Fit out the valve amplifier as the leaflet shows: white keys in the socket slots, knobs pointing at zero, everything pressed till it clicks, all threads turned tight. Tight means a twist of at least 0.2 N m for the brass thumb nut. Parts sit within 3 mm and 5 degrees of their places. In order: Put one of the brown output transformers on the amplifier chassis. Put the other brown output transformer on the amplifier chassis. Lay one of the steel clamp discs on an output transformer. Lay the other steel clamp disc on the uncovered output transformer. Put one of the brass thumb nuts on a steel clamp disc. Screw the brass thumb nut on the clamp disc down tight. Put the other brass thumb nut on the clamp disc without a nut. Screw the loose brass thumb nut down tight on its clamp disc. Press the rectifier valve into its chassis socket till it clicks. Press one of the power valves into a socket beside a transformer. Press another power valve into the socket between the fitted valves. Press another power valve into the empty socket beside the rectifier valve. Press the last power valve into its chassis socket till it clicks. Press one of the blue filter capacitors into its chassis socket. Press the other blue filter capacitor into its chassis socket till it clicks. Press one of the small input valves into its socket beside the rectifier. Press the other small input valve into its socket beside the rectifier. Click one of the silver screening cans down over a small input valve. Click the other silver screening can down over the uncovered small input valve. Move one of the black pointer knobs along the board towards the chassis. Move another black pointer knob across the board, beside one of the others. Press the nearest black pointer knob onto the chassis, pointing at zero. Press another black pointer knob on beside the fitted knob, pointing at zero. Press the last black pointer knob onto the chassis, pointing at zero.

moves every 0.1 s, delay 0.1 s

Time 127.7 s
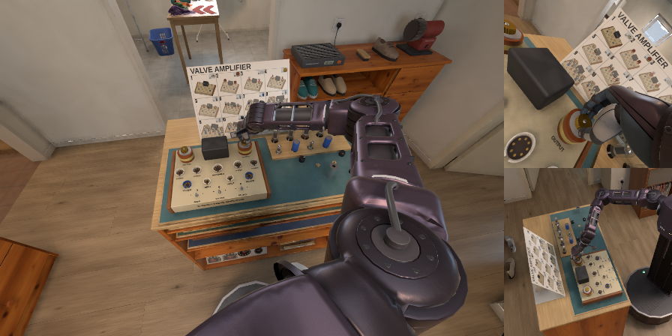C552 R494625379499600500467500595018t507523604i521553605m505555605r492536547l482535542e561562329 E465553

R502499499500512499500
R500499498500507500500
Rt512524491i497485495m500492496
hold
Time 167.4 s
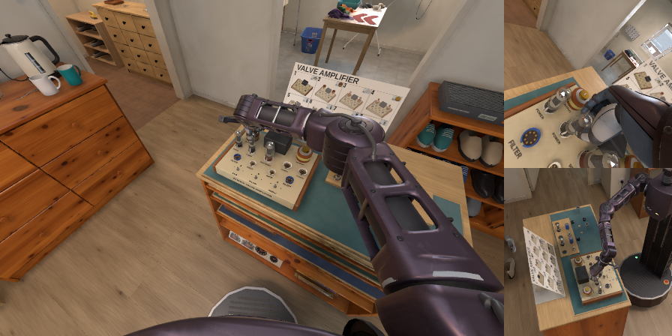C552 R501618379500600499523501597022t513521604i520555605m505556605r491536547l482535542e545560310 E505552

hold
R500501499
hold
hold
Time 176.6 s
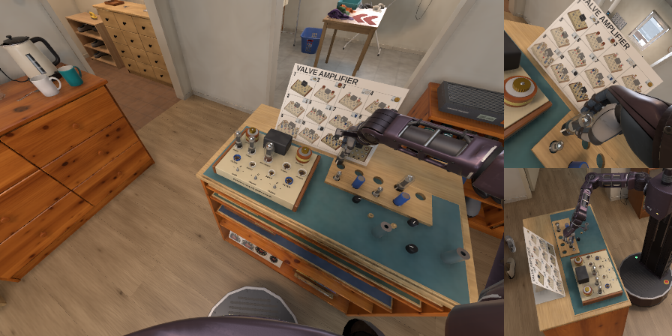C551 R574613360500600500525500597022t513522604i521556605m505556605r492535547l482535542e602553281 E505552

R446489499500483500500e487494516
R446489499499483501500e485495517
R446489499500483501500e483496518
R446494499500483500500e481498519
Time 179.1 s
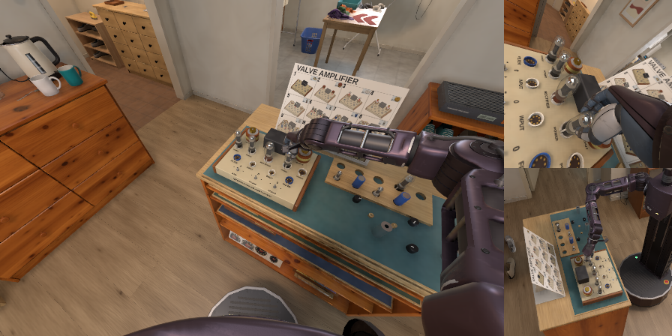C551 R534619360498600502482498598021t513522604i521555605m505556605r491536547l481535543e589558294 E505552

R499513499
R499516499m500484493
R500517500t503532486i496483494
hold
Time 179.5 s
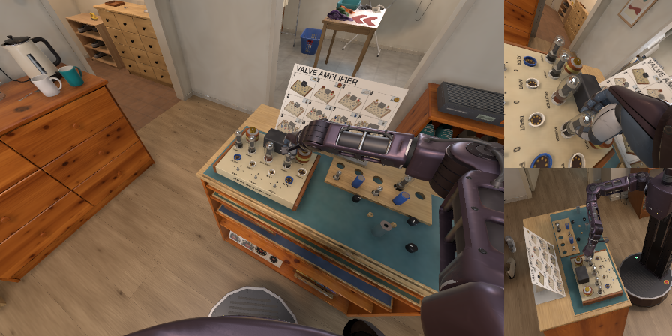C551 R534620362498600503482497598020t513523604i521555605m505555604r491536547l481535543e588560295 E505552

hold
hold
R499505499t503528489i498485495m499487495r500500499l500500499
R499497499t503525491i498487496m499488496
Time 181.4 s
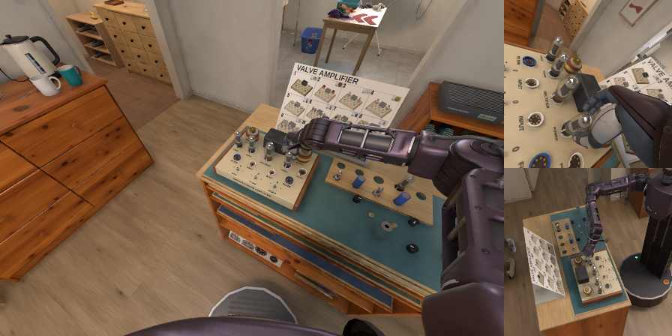C552 R534617360498600502482498598038t512514605i520564605m505564605r492534552l482533547e589556294 E505552

R519475496500505500500
R536483492499510499500t500498500r500500501
R547494491499513500500l500500501
R551501491500514500500
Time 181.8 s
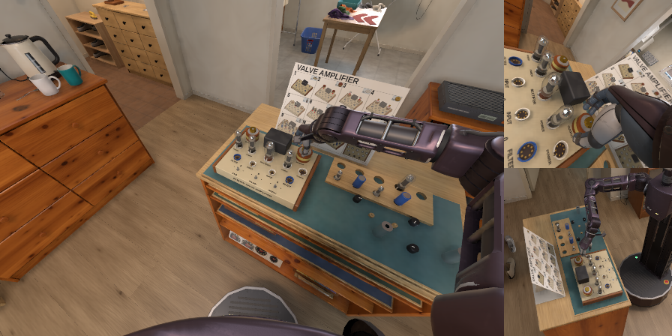C551 R546610358499600501494499600041t512512604i520566605m505566605r492534555l482533550e596553288 E505552

R552505490500515499500e523500474
R551506490500515499500e519499477
R551506490499515499500e518500476
R552506490499515500500e516502477
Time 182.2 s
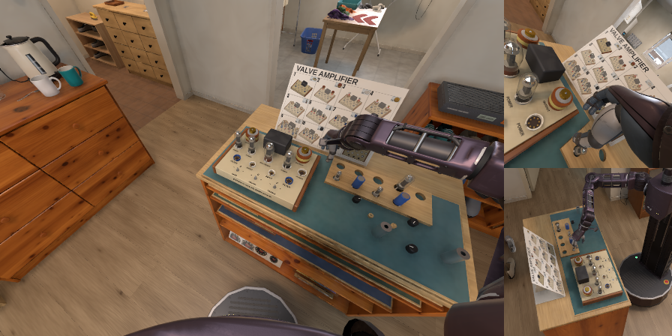C551 R568613354499600501515499599041t512513604i520566605m505566605r492534555l482533550e605553278 E505552

R552505490500515500500e515500477
R551506490500514499500
R551505491500514499500
R552505491500515500500
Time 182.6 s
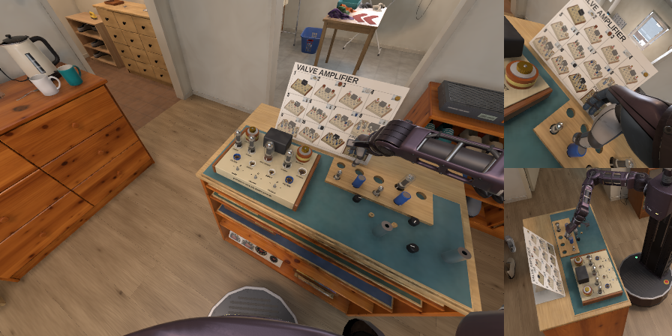C551 R590615351499600501535499594041t512513604i520566605m505566605r492534555l482533550e610553269 E505552

R552505490500515500500
R551505490500514499500
R551505490499514499500
R551506491499515499500e503499492
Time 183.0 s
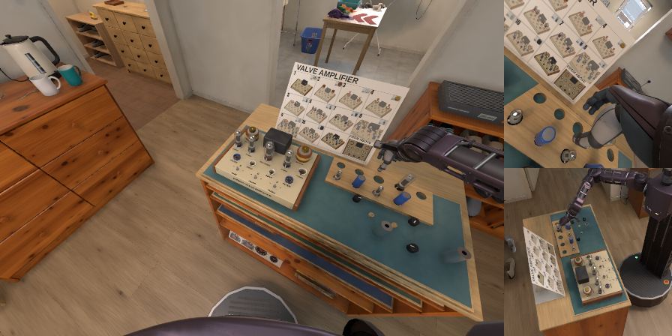C551 R611617347500600500553500585041t512513604i520566605m505566605r492534555l482533550e612554262 E505552

R551505491500515499500e502499494
R549505491500514500500e501501497
R542504492500512500500e500501499
R531503494500509499500
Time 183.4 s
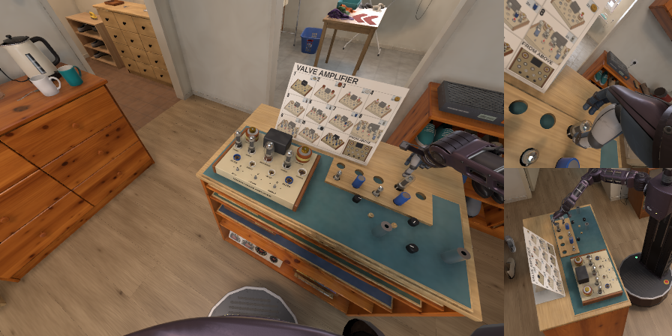C551 R631620343499600500569501572041t512513604i520566605m505566605r492534555l482533550e613555261 E505552

R517501496500505499500
hold
hold
hold
R498511500500498500500t500503500i499498500m500499500
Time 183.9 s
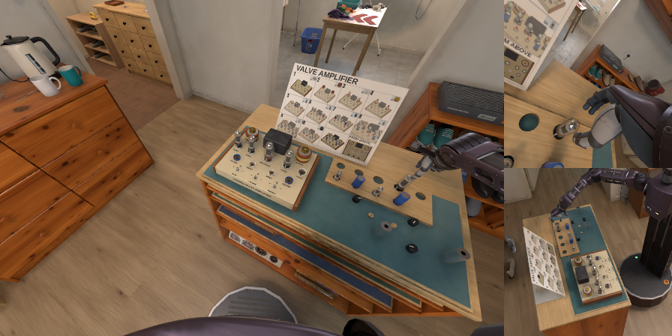C551 R636621342500600500572500569041t512513604i520566605m505566605r492534555l482533550e613555261 E505552

R497523501500495500500t501508499i499496499m500496499r500500499l500500499
R498528500t500503500i500498500m500499500r499500500l500499500
R499524500t501508499i500496500m500496499r500500499l500500499
R499514499t500497500i500501500m500500501r500500501l500500501
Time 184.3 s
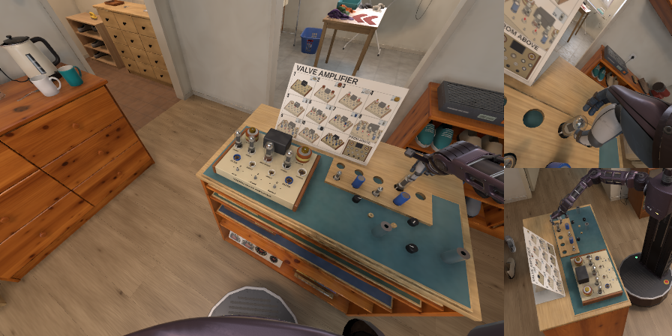C551 R636630343500600500569500572034t513517604i520563605m505564605r491534555l482533550e611559264 E505552

Ri500501500
hold
Rt500503501i500496501m500495500
Ri500495500
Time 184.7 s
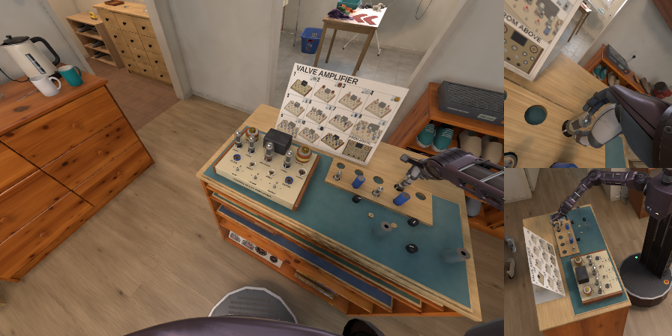C551 R636632343500600500569500572036t513515604i520564605m505564606r492534556l482533550e611560264 E505552

Ri500495500m500494499
Rt500505500i500493500m500494500
Rt500506500m500495500
Rt500501500i500496500m501500500
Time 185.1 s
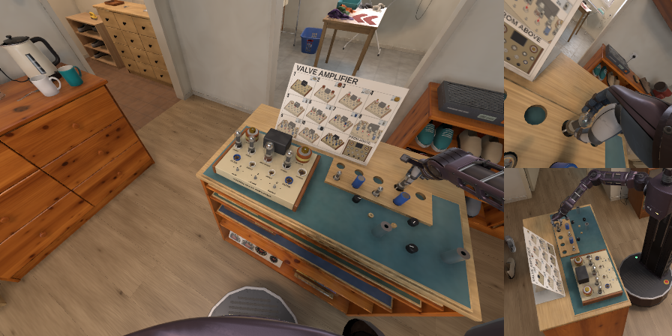C551 R636632343500600500569500572025t513520605i520557606m505557606r492534556l482533551e611560264 E505552

Rt500507498i500498499m500498499r500500499l501500499
Rt501513496i499495498m500495498r500500497l501500498
Rt501518495i499493498m499493497
Rt501516496i499492498l501500498
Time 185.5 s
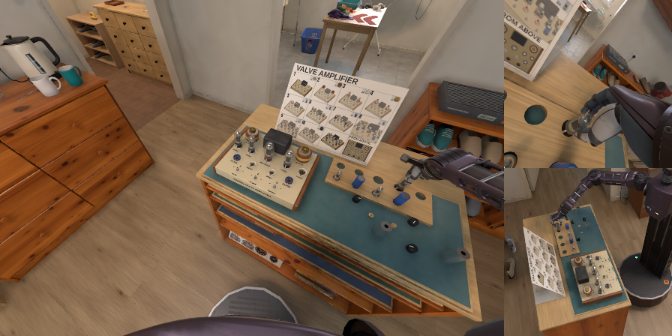C551 R636632343500600500569500572023t513521604i520557606m505557605r492534554l482533549e611560264 E505552

Ri499491498m500491497r500500498l501500498
Rm500492497r500500498
Rr500500498l500500498
hold
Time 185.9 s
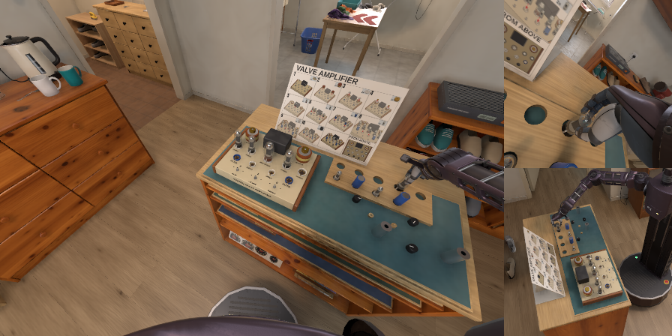C551 R636632343500600500569500572022t513521605i520556606m505556605r492534551l483533546e611560264 E505552

Rt501511497i499494498m500494498r500500498l500500498
Rr500500498
R499491500r500500498l500500498
R499477500t502512497r500501498l500501498
R493464500500498500500
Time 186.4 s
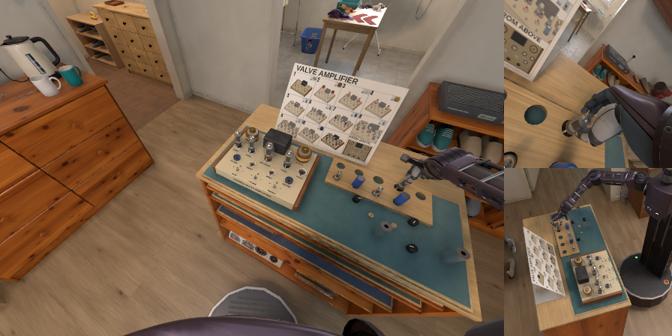C551 R636630343500600500569500572023t513521604i520556605m505556605r492533549l482533544e612558263 E505552

R482457501500496500500
R469463502500493500500
R455476504500490500500t501515496i499493498m500494498r499501499l500501500
R446490506500488500500t501516496m500493498e500494502
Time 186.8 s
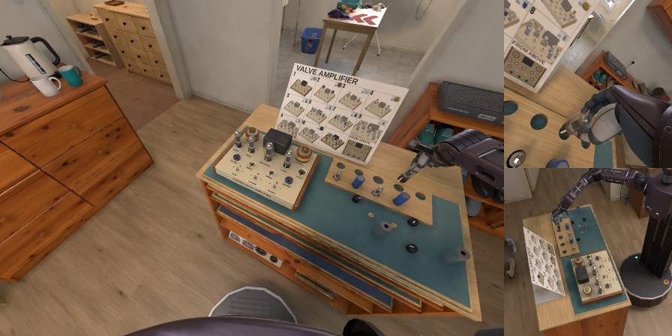C551 R627615344500600500564500577023t513521605i520556605m505556605r492534548l482534543e614554259 E505552

R442496507500487500500t501517496i499492498
R441498506500487500500r500501499
R442497506500487500500t502516496m500492497
R443497506500487500500
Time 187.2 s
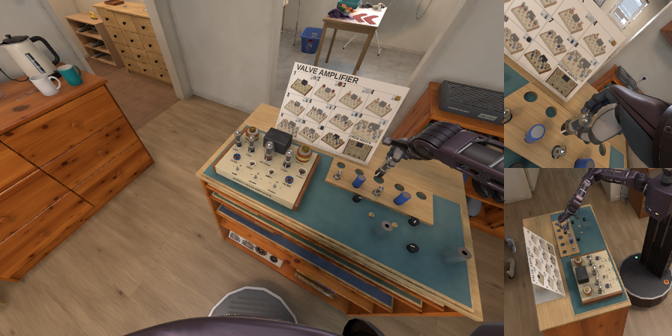C551 R604613346500600500549499587022t513522605i520556605m505557605r491536547l482535543e612552263 E505552

R443498505499487501500t502513496i499493498m499493497
R442498505499486501500t501515496i498492498m499492497e490499520
R443498506500486500500t501514496i498493498m499493497e489497521
R443497506500487500500t501512497i499494498m500494498e486498524
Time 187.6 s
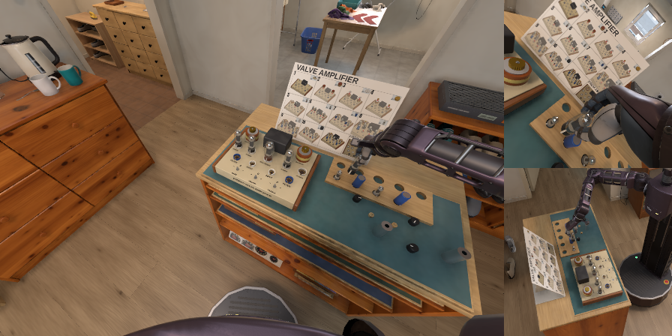C551 R581612349500600500531500595022t514521605i520556605m505556605r491536547l482535543e608553271 E505552

R442498506500487500500m500495498e484501525
R444497506500487500500e482499526
R445498505500488500500i499494499
R452501504500489501500
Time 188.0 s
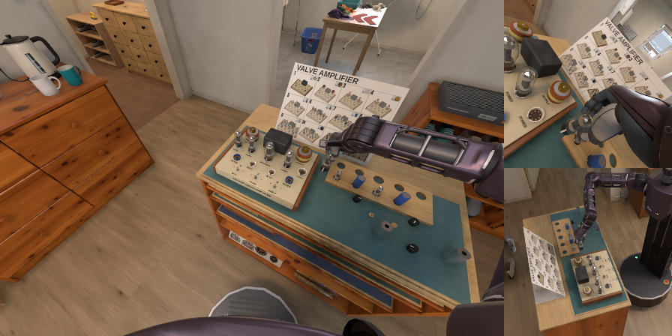C551 R559611352501600500513500599023t514521605i520556605m505556605r491536547l482535543e601552283 E505552

R467508503500492501500
R482510501
R493506499
hold
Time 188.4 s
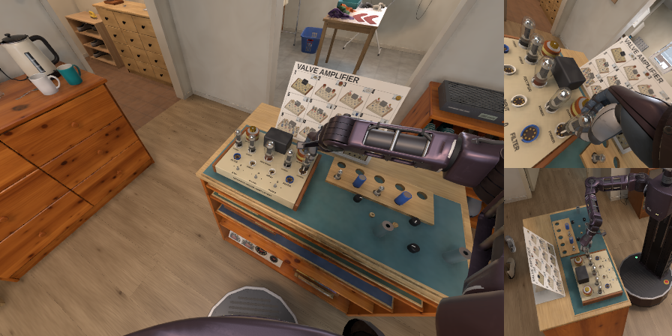C551 R547613353500600500504500600023t514521605i520556606m505556605r491536547l482535543e597554287 E505552

hold
R499499499
R499499499500499500500
R499500499501498500500t500511497
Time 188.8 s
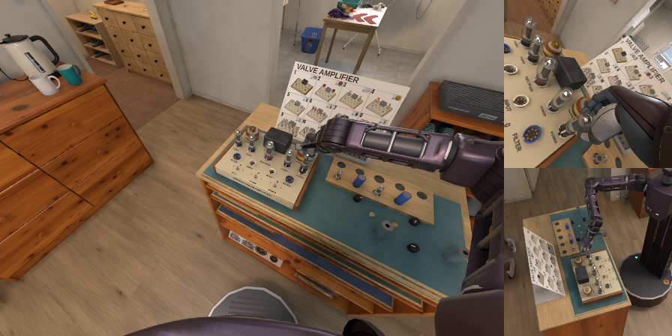C551 R547614353500600500504500600023t514521605i520556606m505556605r491536547l482535543e597554287 E505552

R499502499501497500500
R499505499
R499507500
R499508500
